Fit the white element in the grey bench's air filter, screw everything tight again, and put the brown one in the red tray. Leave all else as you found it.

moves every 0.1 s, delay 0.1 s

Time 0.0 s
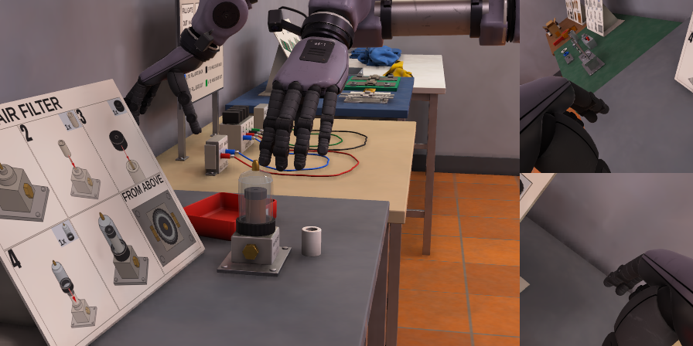C513 R459562596500600500402500520096t515488623i526605624m505606625r484606622l460602603e553478617 L509551495491600499534504594096t515512623i526395624m505394625r484394622l460398603e604504515

hold
L500499501499510501500
L499498502497526502500
L499497502495537503500
L498496502495540504500
L498496503495541504500
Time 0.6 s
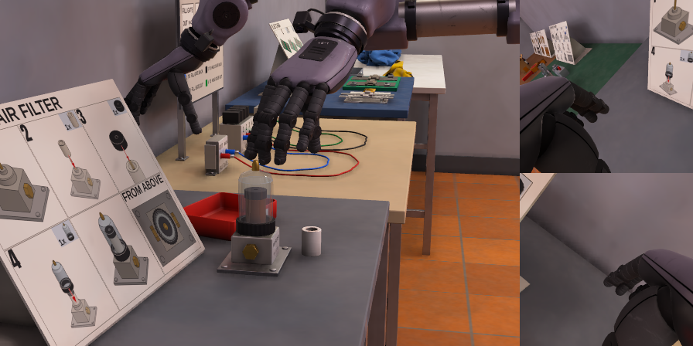C513 R459562596500600500402500520096t515488623i526605624m505606625r484606622l460602603e553478618 L508551496488599498565510575096t515512623i526395624m505394625r484394622l460398603e611502510

L498496504494541504500
L498496504493541504500
L498496503493541504500
L498496503492540504500
L498496503491541504500
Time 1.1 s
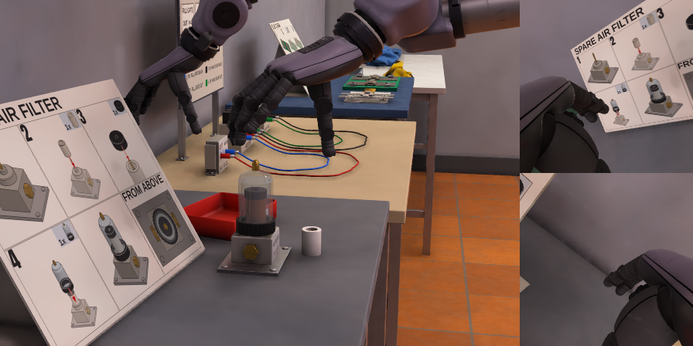C513 R459562596500600500402500520096t515488623i526605624m505606625r484606622l460602603e553478618 L507549497480598497597520513096t515512623i526395624m505394625r484394622l460398603e619495492

L497496503491541503500
L497496502491540503500
L497496503490539503500
L498496503489539503500
L498496503489540503500
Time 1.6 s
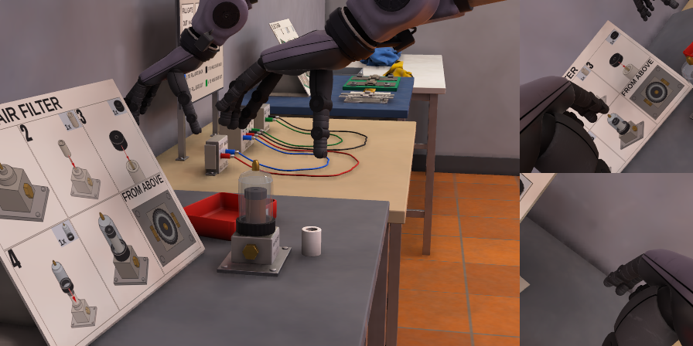C513 R459562596500600500402500520096t515488623i526605624m505606625r484606622l460602603e553478617 L506547499473596496580521444096t515512623i526395624m505394625r484394622l460398603e614484471

L498496503488540503500
L498497503491531502500
hold
hold
L501500500500500499500
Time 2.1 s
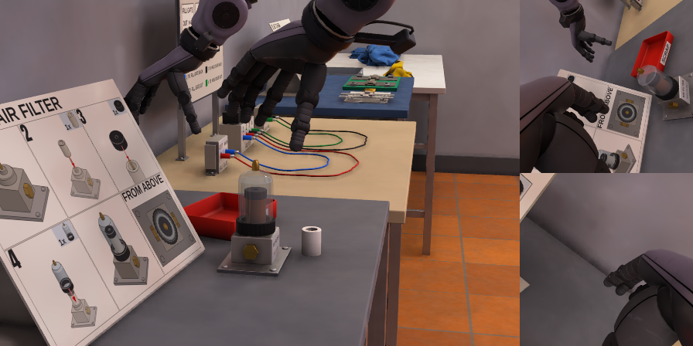C513 R459562596500600500402500520096t515488623i526605624m505606625r484606622l460602603e553478617 L505546500467594497544512411096t515512623i526395624m505394625r484394622l460398603e602475458

hold
hold
B502495496
B506483484
B510466470
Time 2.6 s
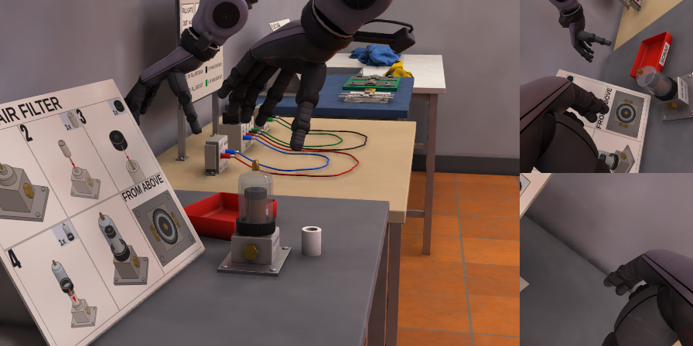C513 R459562597500600500402500521096t515488623i526605624m505606625r484606622l460602603e553478618 L504546501468595497543512410096t515512623i526395624m505394625r484394622l460398603e602475459

B513455460
B514452458
B513457462
B509470474
B504487489
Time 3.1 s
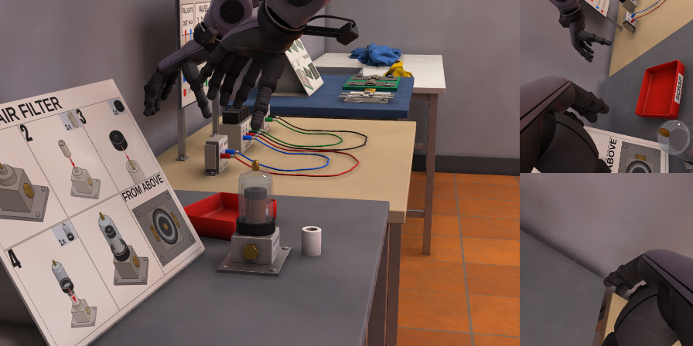C513 R462562642500600500406500533096t515488623i526605624m505606625r484606622l460602603e557478647 L494546540468595501531512406096t515512623i526395624m505394625r484394622l460398603e586475483

hold
hold
hold
hold
hold
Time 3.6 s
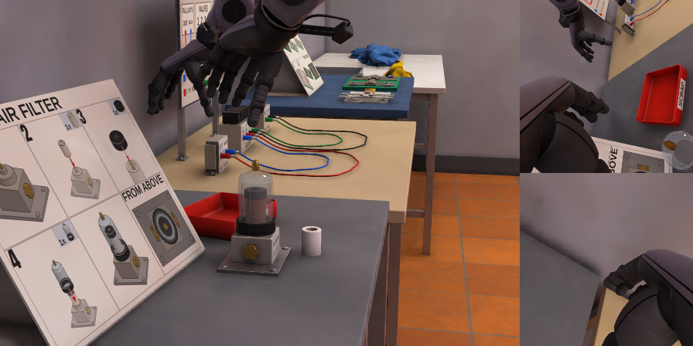C513 R462562644500600500406500534096t515488623i526605624m505606625r484606622l460602603e558478651 L493546542468595502530512405096t515512623i526395624m505394625r484394622l460398603e584475486

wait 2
Lr501511501l501502501
Lr504542494l505524507
Lr505563467l511553495
Lr504551447l512560467
Lr501523457l507539454
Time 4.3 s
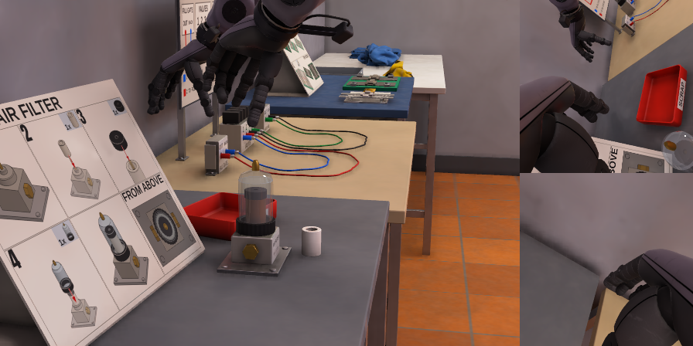C513 R462562644500600500406500534096t515488623i526605624m505606625r484606622l460602603e558478651 L493546542468595502530512405096t515512623i526395624m505394625r489449603l469439606e584475486

Lr500504479l502511465
Lr500501493l499499485
Lr500500495l500499494
L504503504497509497500t500497501i500503501m500504500l500500496
L509507510493523492500t500493501i499507501m500507500r500499498
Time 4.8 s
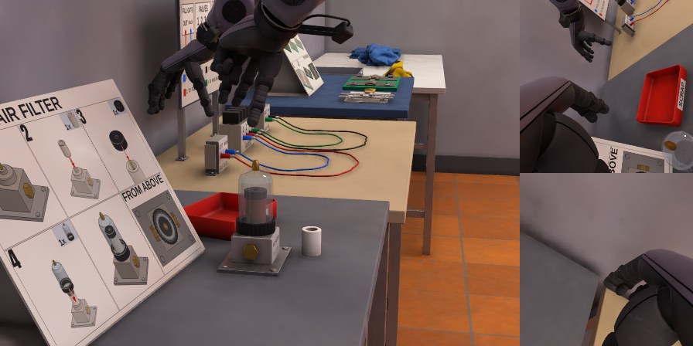C513 R462562644500600500406500534096t515488623i526605624m505606625r484606622l460602603e558478651 L494546542468595501529511405096t515512623i526395624m505394625r489461567l473462561e584475486

L510515512490535489500t500490501i499510501m500510500
L508523510490540487500t500489501i499510500m500511500
L505529507491544485500t500490500i499510500m500511500
L502530505494544485500t500495501i500501500m500503500
L500530503495545487500t500482500i499508500m500508499r500500497l500500498
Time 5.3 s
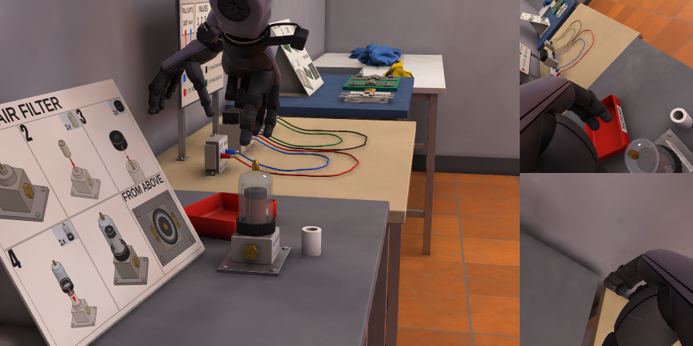C513 R462562644500600500406500534096t515488623i526605624m505606625r484606622l460602603e559478651 L498557546488599500467496406074t515498625i524410626m505409625r489460566l473463559e571489503

L500531502497545491500t500499500i500501500m500502500r500500499l500500501
L500532503498546495500t500500499i500503499m500505500r500500501l500500501
L501533502498546497500t500502499i500503499m500503500r500500502l500500501
L501529502498541499500t500495499i499507499m500507500r500500501
L501523501499534499500t500491500i499509500m500509500
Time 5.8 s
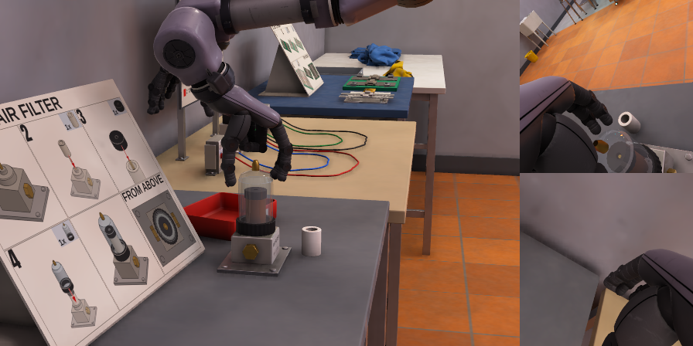C513 R462562644500600500406500534096t515488623i526605624m505606625r484606622l460602603e559478651 L498573547500600501409500458063t515492624i524414625m505415625r489460566l473463560e550497536

L501514500499522500500t500489500i499511500m500511500
Lt500489500i499511500m500511500
Lt500502500i499508500m500504500
L500501499499500500500t500487498i500505499m500505498r500500498l500500499
Lt502472494i499511498m500511496r500500497l500500497
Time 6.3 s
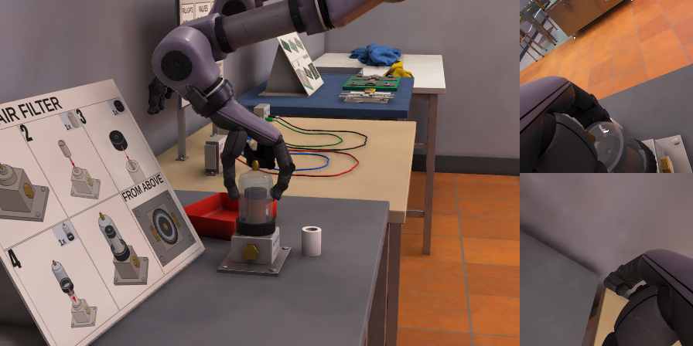C513 R462562644500600500406500534096t515488623i526605624m505606625r484606622l460602603e558478651 L499577547500600501402500482047t515486625i523425625m505425626r489460566l473463560e545496547

Lt503461489i499515497m500515495r500500497
L500501500500497500500t503464490i499517497m500516495r500500497l500500497
L500501500500491500500t503463488i498520495m500519494r500500497l500500498
L501500500500483500500r500500497l500500498
L501500500500475500500t506463489i498519496r500500497l500500498
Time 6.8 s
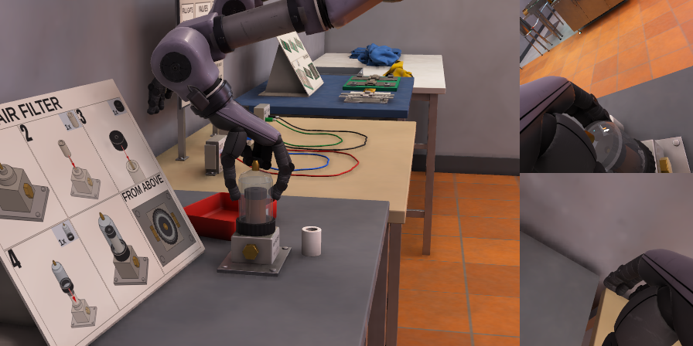C513 R462562644500600500406500534096t515488623i526605624m505606625r484606622l460602603e558478651 L498577547500600500403500475044t513483624i523425625m505424625r489460561l473463556e545496546

L500501501500463501500
L499501502500451501500t511462488r500499497l500499498
L499501501500442501500
L499501500501440500500t509464489i499517496m500518494l500499498
L501501500501440500500t501482497i499509499m500509498l500501500
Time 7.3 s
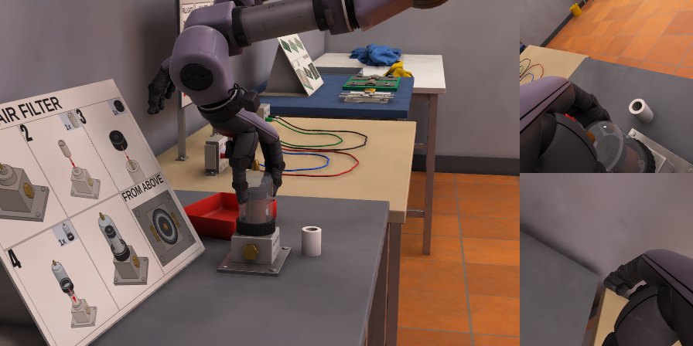C513 R462562644500600500406500534096t515488623i526605624m505606625r484606622l460602603e558478651 L498577547500600499448499414044t515483624i523425625m505425625r488459557l473462553e554497530

L501501500501440501500t496500500i500501500m500499500r500501501l500501501
L501501500500441501500t496501500i500501500
L501501500500440501500i500500499m500499500
L500501500500442501500
L500500499500444501500t504492500i500502500m500502500r500500508l500500506
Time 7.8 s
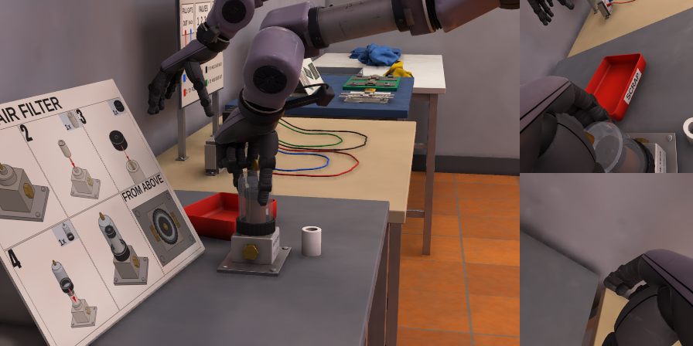C513 R462562644500600500406500534096t515488623i526605624m505606625r484606622l460602603e558478651 L499578548501600499547499412048t511486624i523423625m505423625r489460558l473463553e578496514

L500499499500445502500t504484498i499507500m500506499r500500506l500500504
L500500500499448502500t504477496i499511499m500510498r500499502l500499501
L500500501499450501500t502476495i499513498m500511497r500500497
L500500501499450501500t502480496i499512498m500510497r500500497l500500498
L500500501499449501500t502484497i499509499m500507498r500500497l500500498
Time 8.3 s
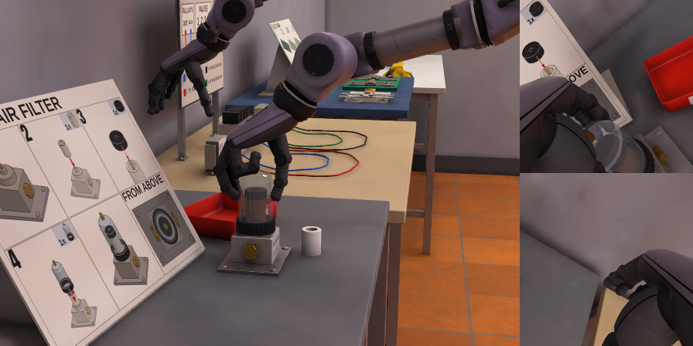C513 R462562644500600500406500534096t515488623i526605624m505606625r484606622l460602603e558478651 L499577547501600501599499486045t513483624i523423625m505423625r489460561l473462556e596501528

L499500500499447500500t502486498i500507499m500506499r500499497l500500498
L499500500499442500500t502488498l500499498
L499500500498441500500m500506499r500499498l500499498
L500500500498440500500t501488498m500505499r500499498l500499498
L500499500498442500500t501488498l500499498
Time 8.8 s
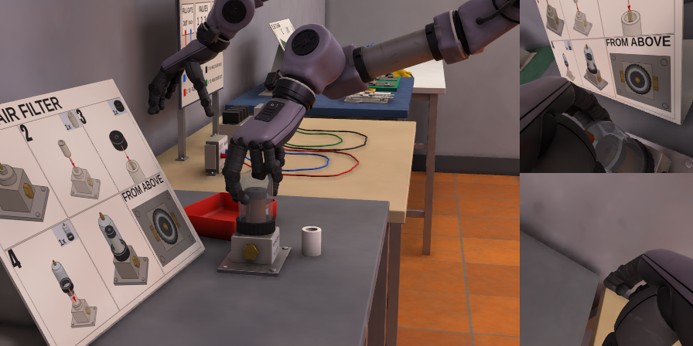C513 R462562644500600500406500534096t515488623i526605624m505606625r484606622l460602603e558478651 L498577547500600501567499574045t512484624i523424625m505423625r488459558l473461553e593505548

L500499500499441499500r500499499
L500500500499440499500
L500500500499440499500r500499499l500499499
L500499500500440498500t501495500i500503500m500502500
L500499500500442498500t501500500i500499500m500499500r500501500l500500501
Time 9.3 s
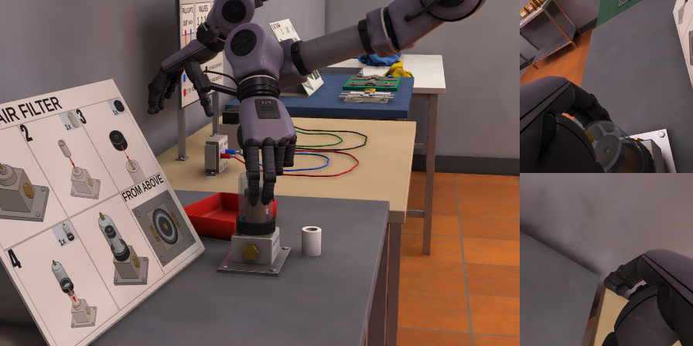C513 R462562644500600500406500534096t515488623i526605624m505606625r484606622l460602603e559478651 L498577547498600500469499595045t512483624i523424625m505423625r488457556l472460551e571504560

L500499500500459498500t500501500r500501501l500501501
L500499500500479499500i500499500m500499500
L502500500500495499500t500501500i500499500
Lt501502500i500498500m500499500
Lt501506500i501495500m500495500r500500501l500500501
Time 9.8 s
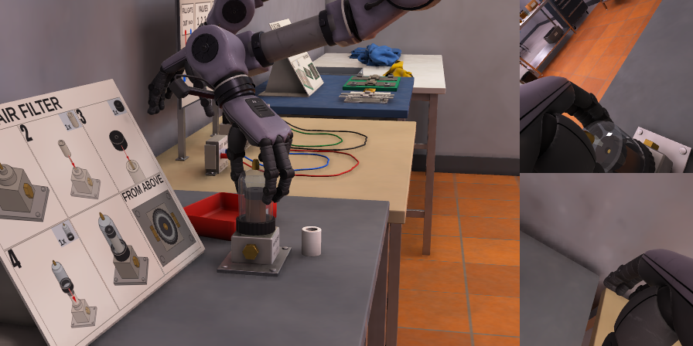C513 R462562644500600500406500534096t515488623i526605624m505606625r484606622l460602603e559478651 L498577547499600500429500570050t512486624i523422625m505421625r488458557l472461552e556501559

Lt502506500r500501505l500501504
Lt502504500i500496500r500501505l500502505
Lt502501500r500501506l500501505
L499500500500512500500r500501505l500501504
L499500500500534500500
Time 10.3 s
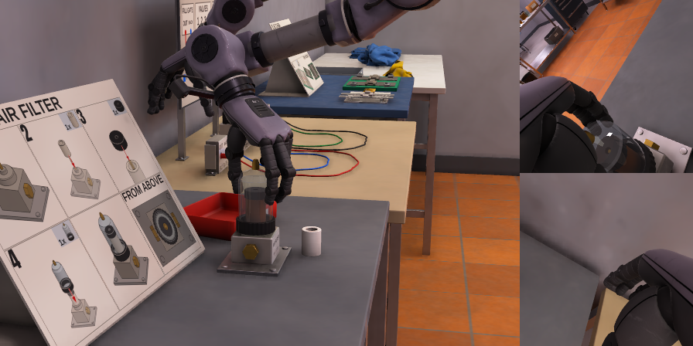C513 R462562644500600500406500534096t515488623i526605624m505606625r484606622l460602603e558478651 L498577547500600500430500571060t514491624i524416625m505416625r489459563l473462557e556501559

L501501501500551500500
L502501500500557500500r500500501
L501500500500559501500
L500499500500559501500
L501500500499558501500
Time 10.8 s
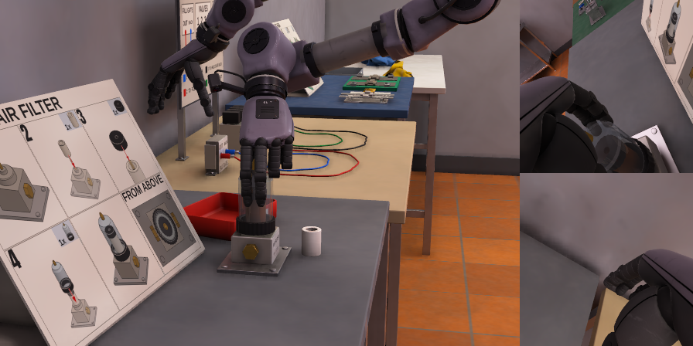C513 R462562644500600500406500534096t515488623i526605624m505606625r484606622l460602603e558478651 L498577547501600501513499599060t515491624i524416625m505416625r489460566l473463559e576505559

L500499499499558501500
L501500499500559501500
L500499500501558501500
L500499500501557501500
L500499499501554501500
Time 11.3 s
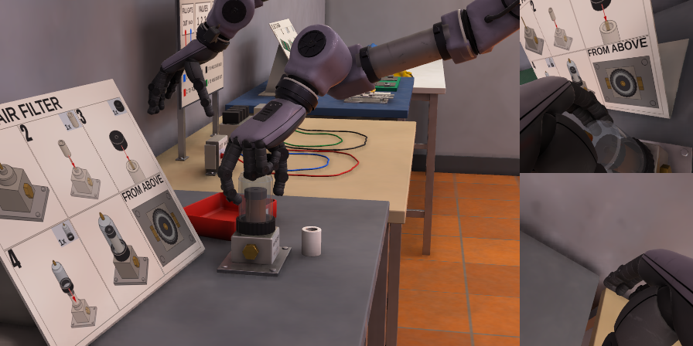C513 R462562644500600500406500534096t515488623i526605624m505606625r484606622l460602603e558478651 L499577548501600500591499541060t515491624i524416625m505416625r489460566l473463559e596504545

L500499499501551501500
L500499499501551501500
L499499500501551500500
L500499500501553500500
L500499500501553500500
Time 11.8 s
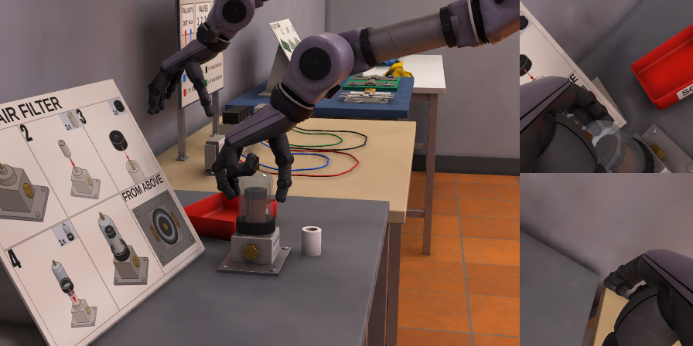C513 R462562644500600500406500534096t515488623i526605624m505606625r484606622l460602603e559478651 L499578547501600499588499453060t515491624i524416625m505416625r489460566l473463559e595500525

L500499500501554500500
L499499500501556499500
L499498500501558499500
L499498500501558499500t500499500i500501500m500501500
L499499500501560499500t500495500i500504500m500504500
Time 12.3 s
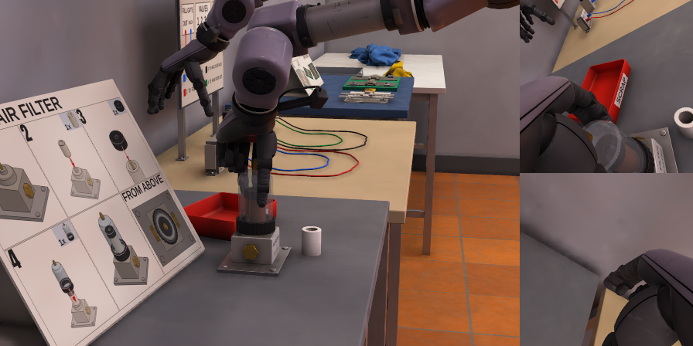C513 R462562644500600500406500534096t515488623i526605624m505606625r484606622l460602603e559478651 L499578547500600499512499401060t515491624i524416625m505416625r489460566l473463559e574496515

L499499500501559499500i500505500m500505500
L500499501500559499500t500495500i500505500m500505500
L500499500500559499500t500496500i500505500m500505500
L500498501500542498500t500496500i500504500
L500498500499519498500t500499500i500501500m500501500
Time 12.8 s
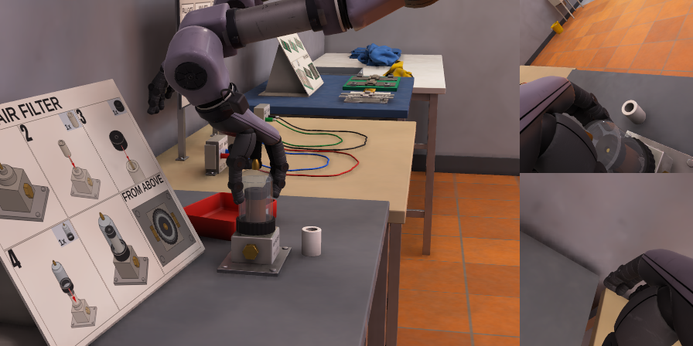C513 R462562644500600500406500534096t515488623i526605624m505606625r484606622l460602603e559478651 L498578547499600501422500438048t515485624i523422625m505423626r489460566l473463559e551497533

L501499499499489499500t501485498i499507499m500506498r500500498l500500499
L500500499499463500500t502472494i499513498m500512496r500500497l500500497
L501500499500446500500t503469492i499514497m500513496
L501500500500442500500t503472493i499515497m500514496r500500497
L501499500501441500500t504477495i499513498m500512497r500500497l500500498
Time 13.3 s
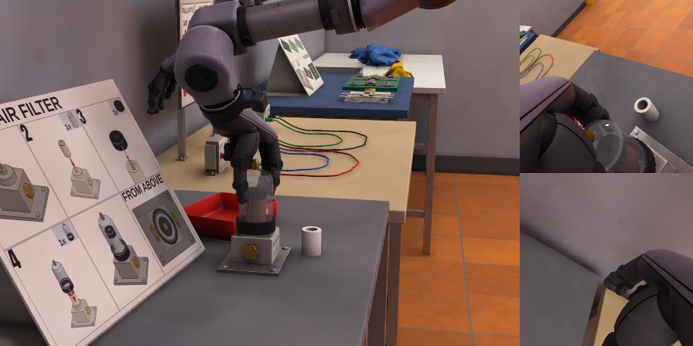C513 R462562644500600500406500534096t515488623i526605624m505606625r484606622l460602603e558478651 L498577547500600499457499410044t513483624i523424625m505424625r489460563l473463556e555497528

L501500500501441500500t504481497i499511499m500510498l500500498
L501500500501441500500t504484497i499509499m500508498r500500497l500500498
L501500500500440501500t503488498i499507499m500506499l500499498
L502500501500443501500t502491499i500505499m500505499r500499497l500499498
L502500501501446501500t501492499m500504499l500499498
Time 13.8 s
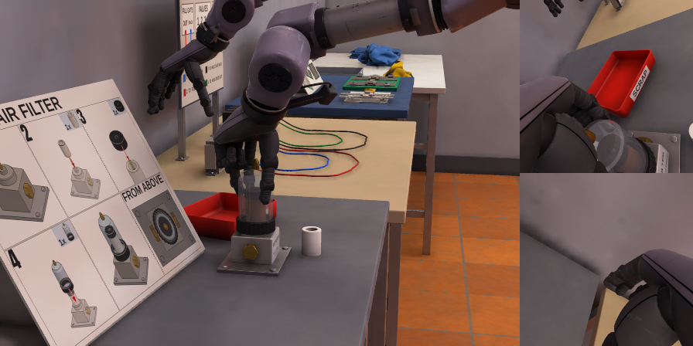C513 R462562644500600500406500534096t515488623i526605624m505606625r484606622l460602603e558478651 L498577547501600499554499416045t515484624i523423625m505424625r489460559l473462553e580496514

L501500501501447501500
L501500501500449501500t502489498i499506499m500506499r500499499l500499499
L501499502499448501500t502486498i499508499m500507499
L500500502499448501500t502484498m500508499r500499499l500499499
L500500502500448501500i499509499r500499499l500499499
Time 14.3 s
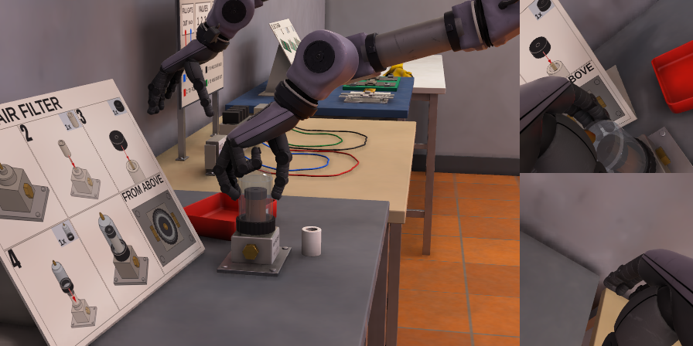C513 R462562644500600500406500534096t515488623i526605624m505606625r484606622l460602603e558478651 L499577547501600500600499492045t514484624i523423625m505424625r488458557l472461552e597501529

L500500501500446500500t503485498i499508499
L499500501500443500500t503486498m500507498
L499500501499442500500t503488498i499507499m500506498
L499500502499441500500t503489499m500505499
L499499501499441500500i499506499
